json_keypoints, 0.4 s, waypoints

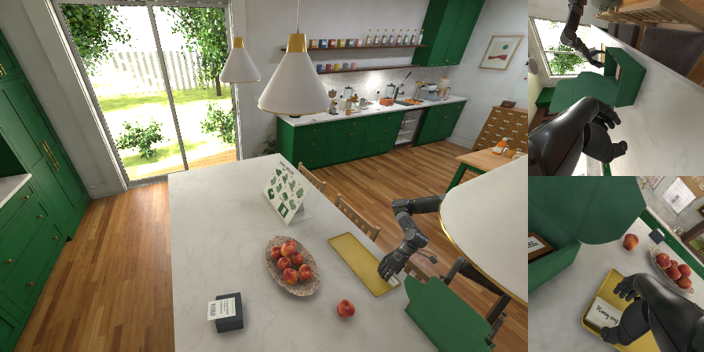R 502 -337 49, -1 0 -100, 97 -24 -1, 63, tips 15 8 124, 21 86 125, 4 86 126, -12 86 122, -28 89 109. L 627 135 124, 69 -21 -69, 30 95 0, 31, tips 15 -24 125, 21 -70 126, 4 -70 125, -13 -70 122, -27 -72 109. Base. Camera 1397 -211 1042, -53 -66 -53, -77 63 -1
{"right": {"points": [502.6, -337.0, 169.0, 461.2, -326.6, 49.4, 542.1, -346.9, 48.7], "thumb": [15.3, 7.7, 124.5], "index": [21.2, 86.2, 125.5], "middle": [3.8, 85.9, 125.5], "ring": [-12.3, 86.1, 121.9], "little": [-27.6, 88.5, 109.2]}, "left": {"points": [544.0, 160.7, 206.5, 634.6, 159.3, 123.7, 619.3, 110.7, 123.5], "thumb": [14.9, -23.9, 124.7], "index": [20.7, -69.7, 125.8], "middle": [4.0, -70.0, 125.2], "ring": [-13.0, -70.3, 121.7], "little": [-27.2, -72.0, 108.9]}, "base": [0.0, 0.0, 0.000]}

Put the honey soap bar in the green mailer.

{"right": {"points": [504.1, -337.0, 144.5, 463.4, -327.3, 24.6, 544.4, -347.4, 24.5], "thumb": [15.5, 8.3, 124.4], "index": [21.1, 86.7, 125.4], "middle": [3.8, 86.0, 125.5], "ring": [-12.3, 85.9, 121.9], "little": [-27.5, 88.5, 109.2]}, "left": {"points": [543.5, 160.4, 206.8, 634.3, 159.7, 124.2, 618.9, 110.5, 123.8], "thumb": [14.3, -23.7, 123.8], "index": [20.7, -70.4, 124.9], "middle": [4.0, -69.8, 125.2], "ring": [-12.9, -69.9, 121.7], "little": [-27.1, -71.6, 108.9]}, "base": [-0.1, -0.1, 0.000]}
